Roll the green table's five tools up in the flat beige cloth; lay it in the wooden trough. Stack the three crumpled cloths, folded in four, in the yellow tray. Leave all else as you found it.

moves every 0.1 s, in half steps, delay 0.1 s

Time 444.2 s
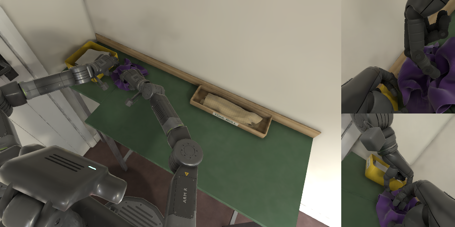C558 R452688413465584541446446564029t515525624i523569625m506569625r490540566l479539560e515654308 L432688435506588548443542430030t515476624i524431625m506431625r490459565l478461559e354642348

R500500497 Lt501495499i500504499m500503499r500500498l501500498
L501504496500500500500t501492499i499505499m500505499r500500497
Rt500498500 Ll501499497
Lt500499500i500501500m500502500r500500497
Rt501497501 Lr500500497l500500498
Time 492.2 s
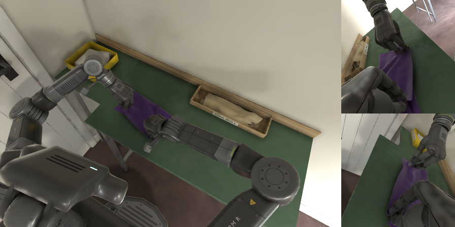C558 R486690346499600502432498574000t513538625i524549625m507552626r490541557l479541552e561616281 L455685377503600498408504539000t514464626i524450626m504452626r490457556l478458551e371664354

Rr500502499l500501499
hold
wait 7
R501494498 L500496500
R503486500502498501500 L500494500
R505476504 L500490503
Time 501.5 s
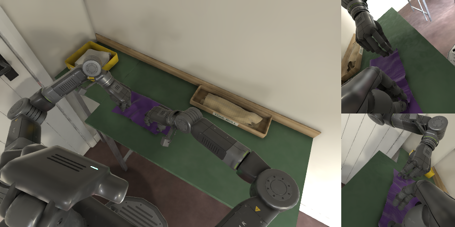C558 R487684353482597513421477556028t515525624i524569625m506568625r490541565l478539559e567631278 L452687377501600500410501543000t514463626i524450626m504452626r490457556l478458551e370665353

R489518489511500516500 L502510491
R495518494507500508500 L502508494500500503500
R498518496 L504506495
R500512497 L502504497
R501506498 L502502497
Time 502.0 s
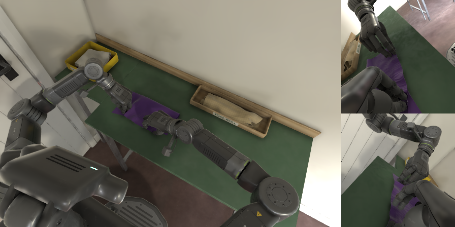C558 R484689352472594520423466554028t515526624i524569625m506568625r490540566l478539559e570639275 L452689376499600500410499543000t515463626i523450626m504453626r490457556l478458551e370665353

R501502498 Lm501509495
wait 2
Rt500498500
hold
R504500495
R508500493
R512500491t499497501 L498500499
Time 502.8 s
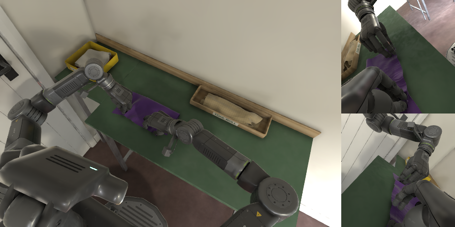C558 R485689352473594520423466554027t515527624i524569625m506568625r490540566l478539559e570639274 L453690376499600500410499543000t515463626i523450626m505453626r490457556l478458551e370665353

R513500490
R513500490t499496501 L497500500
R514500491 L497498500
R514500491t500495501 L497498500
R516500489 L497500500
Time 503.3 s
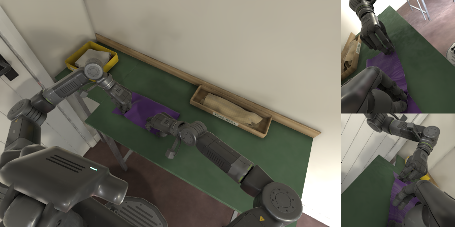C558 R488689350473594520423466554027t515527624i524569625m506568625r490540566l478539559e572640271 L452690376499600500410499543000t515463626i523450626m505453626r490457556l478458551e369665352

R516500489 L497500500
R514502491t500495501 L496498499
R512502491 L496498499
R512502491
R510500493t499493501
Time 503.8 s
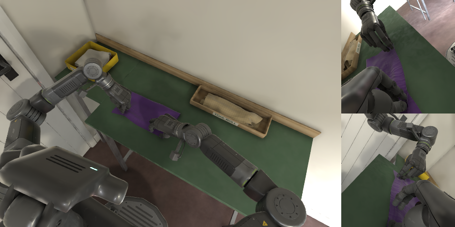C558 R491689348472594520423466554026t515527624i524569625m506568625r490540566l478539559e574641268 L451690376499600500410499543000t515463626i524450626m505453626r490457556l478458551e369665352

R508500493 L498498499
Rt499492501
hold
L500500500
hold
Rt500492500
Lt501478492i498509496m500508495
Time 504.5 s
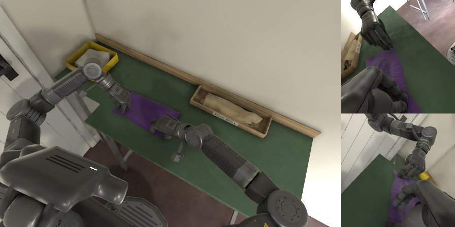C558 R492689348473594520423466554027t515526624i524569625m506568625r490540566l478539559e574641267 L451690376499600500410499543000t515463626i524450626m505453626r490457556l478458551e369665352

L498498499t501489495i500500499m501498498r500501502l501501502
Rt500493501 L497498500t500506499i501487501m502483501r501503505l501503504
L494498501t499516499i501480500m502474501r500502507l501502507
L494498501t499520500i500482500m501477500r500501505
L496498499501500498500t500513500i499485499m500488499r500500503l500500504
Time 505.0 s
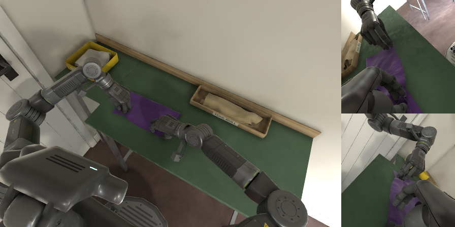C558 R492689348473594520423466554030t515524624i524569625m506568625r490540566l478539559e574641267 L450690377499600500410499543028t515474625i525433626m507430626r490459562l479461557e368665352

L496498499i498492499m500497499r500500502
Rt500495501 L496498499i499497500r500500502
L494496501r500500502
Rt500496501 L496496502i500502500l501500501
L496496502t500499500r500501501
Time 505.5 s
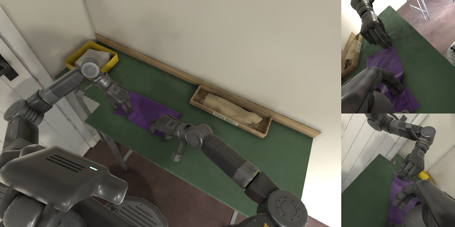C558 R492689348473594520423466554030t515524624i524569625m506568625r490540566l478539559e574641267 L449690377500600501410500543038t515479624i523426626m506427625r490459565l478461559e367665351

L496498499
Rt500496501 L496498499498500499500
hold
Rt500497501 L498498499500500500500
L498498499
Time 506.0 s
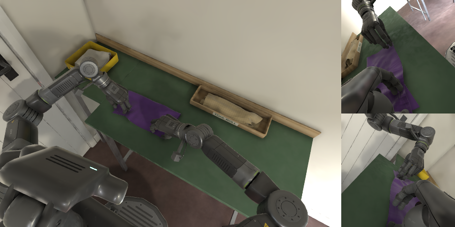C558 R492689348473594520423466554029t515525625i524569625m506568625r490540566l478539559e574641267 L448690378500600500410500543036t515478624i523428625m506427625r490460566l479461560e366665351

Rt500497501
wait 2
R501500498t500497501 L501492498
R501494498 L501488498
R500486497498502499500 L501484498
R500478497 L501480498
R500476497500502497500t500501499e498474503 L501478498
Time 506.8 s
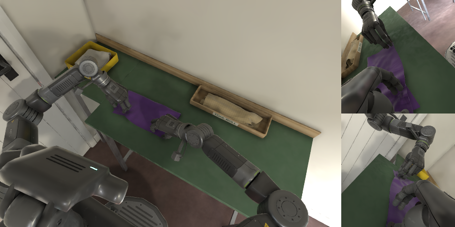C558 R493687348473594519423467555031t515522626i524569625m506568625r490540566l478539559e574639267 L448688378500600500410500543036t515478624i523428625m506427625r490460566l479461560e367664352

R501478496498502496500t500503499e498476503 L500480497
R500482497e498482503 L500484497
R500490497e500492503 L498490499
R501494498 Le500494503
L501496498
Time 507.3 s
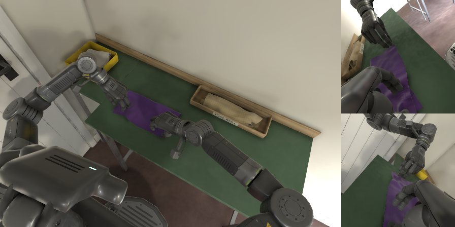C558 R493683348475595519423469556029t515525625i524569625m506568625r490540566l478539559e574635268 L447685378500600500410500543036t515478624i523428625m506427625r490460566l479461560e367663352

hold
hold
hold
R508492493 L511498496t500506500i500494500m500494500
R516486489498502499500 L522494494t500511500i500490500m500490500
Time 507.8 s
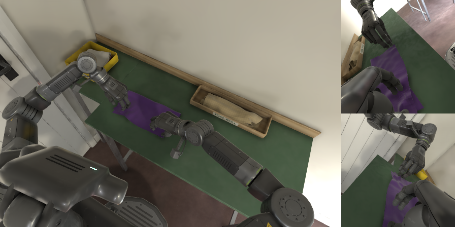C558 R493683347475595519423469556028t515525625i524569625m506568625r490540566l478539559e574635267 L448684378500600500410500543038t515479624i523427625m507426625r490460566l479461560e367662352

R526480482498504499500 L536492492500502500500
R534476478498506499500 L543490493
R538472476497506498500 L549490492500502500500
R538474476498506496500 L549490492501502498500
R540476478498506496500 L544492491
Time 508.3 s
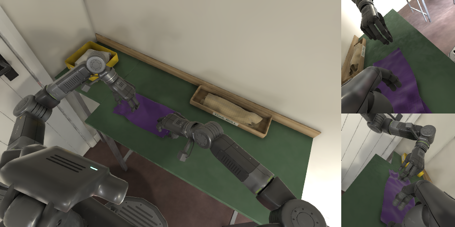C558 R501677343478596518425472560028t515525625i524569625m506568625r490540566l478539559e578632259 L459683377500600500410500544057t515489624i523418625m507417625r490460566l479461560e377663356

R541478479497506498500 L540496493
R541478479497506498500 L538498494
R541480479498508499500e511490463 L535502494498502499500
R543482477500508497500e509488462 L532504494
R541484479497508498500e509490462 L532504494
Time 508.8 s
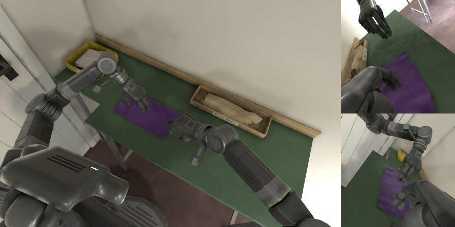C558 R512673338481597517429474566028t515525625i524569625m506568625r490540566l478539559e581630249 L468683376501600499411501545057t515489624i523418625m507417625r490460566l479461560e385665359

R541480479497508498500 L532500494
R543482480497510498500 L532504494
R543482480500510497500 L529506495
R543484480498508496500 L526508495501502498500
R542486482497506498500 L518510496
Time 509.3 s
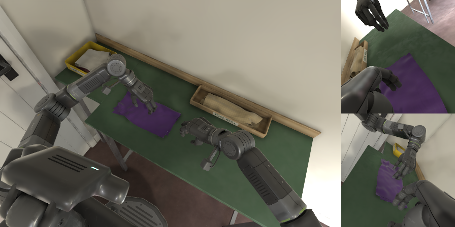C558 R523669333485597517434477571028t515525625i524569625m506568625r490540566l478539559e583629239 L476685375501600499411501546057t515489624i523418625m507417625r490460566l479461560e391666360

R537486485497506498500 L510512497
R529490489498506499500 L501512498
R519492492498504499500 L500508497
hold
hold
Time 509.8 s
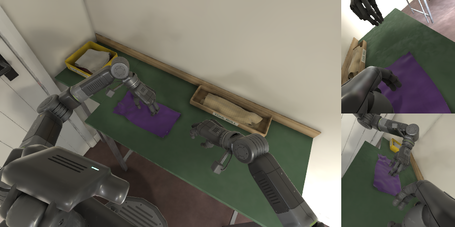C558 R530667331486598516436479574028t515525625i524569625m506568625r490540566l478539559e583629235 L478687375501600500411502546057t515489624i523418625m507417625r490460566l479461560e392667359

R498498499
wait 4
R497498500 L497498500
hold
L497498500
hold
hold
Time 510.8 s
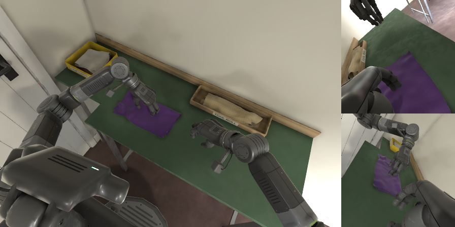C558 R530667331486598516436479574028t515525625i524569625m506568625r490540566l478539559e583629235 L477687375502600500411502546057t515489624i523418625m507417625r490460566l479461560e392667359

hold
L498502499
L498506499
L500512500
L500514500
L500512500
L498506499
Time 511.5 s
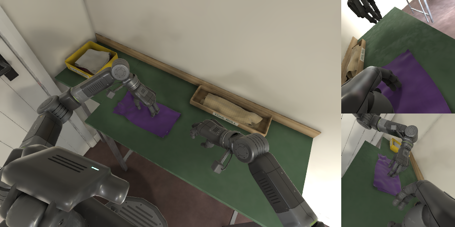C558 R530667331486598516436479574028t515525625i524569625m506568625r490540566l478539559e583629235 L478690375502600500411502546057t515489624i523418625m507417625r490460566l479461560e391668359

L498502499
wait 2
Lt500493500i500505500m500505500
hold
Li500505500m500505500
Lt500495500i500505500m500505500
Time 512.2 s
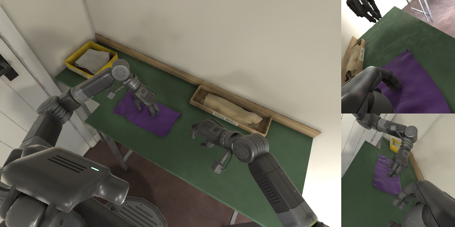C558 R530667331486598516436479574028t515525625i524569625m506568625r490540566l478539559e583629235 L478690375501600500411501546050t515486624i523422625m507421625r490460566l479461560e392668359

Lt500496500i500505500m500505500
Lt500496500m500505500
Lt500496500i500504500m500505500
Lt500495500i500504500m500505500
Li500504500m500505500
